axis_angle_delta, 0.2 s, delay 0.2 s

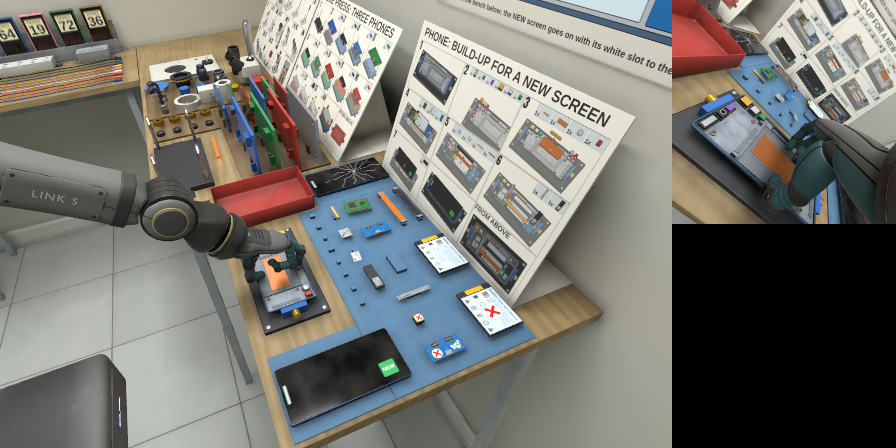R 428 229 19, 4 -1 -100, 100 -6 4, 23, tips 13 15 91, 13 65 91, 5 37 62. Base. Camera 366 -216 508, 26 70 -66, 92 -39 -5

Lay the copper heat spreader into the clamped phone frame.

position: 0.5 0.0 0.2; rotation: 0.05 -0.99 -0.13 0.2; gripper: 2.3; thumb: 0.0 0.0 0.0; index: 0.0 -0.1 0.0; middle: 0.0 0.0 0.0
base: 0.0 0.0 0.0
